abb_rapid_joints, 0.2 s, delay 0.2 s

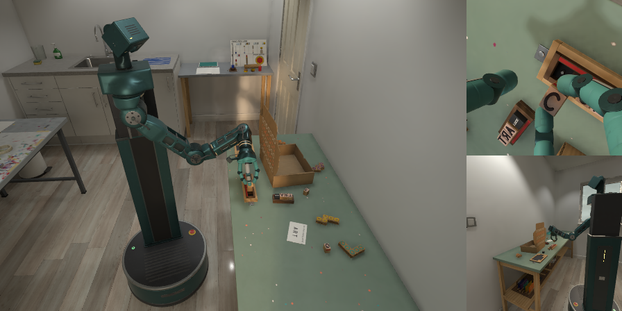R joints -86 38 79 -72 -111 -102, 277 454 99, 44 -2 -90, -83 36 -42, 37, tips 0 -36 152, 20 11 156, -19 11 155. Torso joints 605. Base. Camera 1223 48 929, -79 27 -55, 33 94 -1
MoveAbsJ [-85.7,37.5,79.4,-71.8,-110.6,-101.8], vmax, fine, tool0;
g_MoveTo 37.2;
Set_thumb [0.0,-36.3,152.2];
Set_index [19.8,11.4,155.7];
Set_middle [-18.7,10.8,155.3];
Set_torso [604.6];
Set_base [0.0,0.0,0.0];

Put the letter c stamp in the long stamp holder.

MoveAbsJ [-86.1,36.2,76.5,-70.2,-109.0,-98.3], vmax, fine, tool0;
g_MoveTo 22.4;
Set_thumb [0.0,-36.4,152.3];
Set_index [13.3,7.7,153.7];
Set_middle [-11.5,7.3,152.8];
Set_base [-0.1,0.0,0.0];
